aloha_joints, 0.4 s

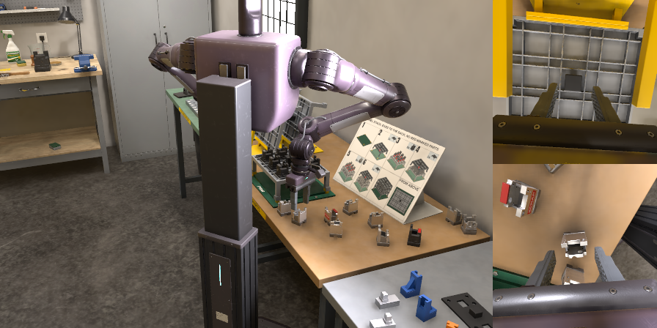R joints 63 37 -127 130 -58 -50 100, 148 -139 78, -1 0 -100, -97 25 0, 57. L joints 76 61 -121 77 14 20 81, 629 304 185, 66 -57 -49, 65 76 0, 50. Torso joints 924. Base. Camera -1256 -723 906, 79 45 -41, 49 -87 -2
[1.320, 1.064, -2.117, 1.338, 0.248, 0.353, 1.414, 0.45, 1.093, 0.643, -2.217, 2.263, -1.008, -0.869, 1.744, 0.52, 0.924, 0.000, 0.000, 0.000]

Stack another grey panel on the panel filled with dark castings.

[1.249, 0.932, -2.072, 1.203, 0.264, 0.345, 1.451, 0.45, 1.094, 0.644, -2.217, 2.263, -1.006, -0.868, 1.742, 0.52, 0.924, 0.000, 0.000, 0.000]
